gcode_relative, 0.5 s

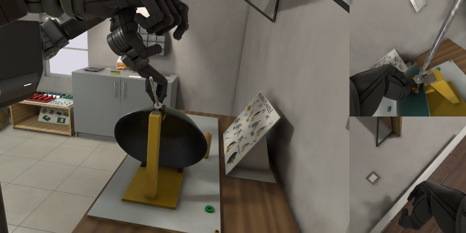R 603 -277 510, 64 -1 -77, 77 0 64, 11, tips 14 23 91, 14 56 92, 5 36 62, -8 34 55, -17 33 50. L 507 106 313, 0 0 -100, -94 -34 0, 0, tips 12 -44 100, 16 -46 105, 2 -41 105, -11 -40 102, -24 -42 92. Base. Camera 660 -632 538, -12 94 -33, 99 15 8

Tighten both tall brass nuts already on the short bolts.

T1 G91 G1 X-0.2 Y-1.3 Z-0.1 A0.0 B0.0 C0.0 S10.8
T2 G91 G1 X-0.2 Y-1.1 Z0.2
T2 M100 (thumb) -3.8 15.8 8.6
T2 M100 (index) 1.5 -9.2 3.6
T2 M100 (middle) -0.1 2.0 -0.4
T2 M100 (ring) 0.0 1.8 -0.4
T2 M100 (little) 0.9 1.7 0.0
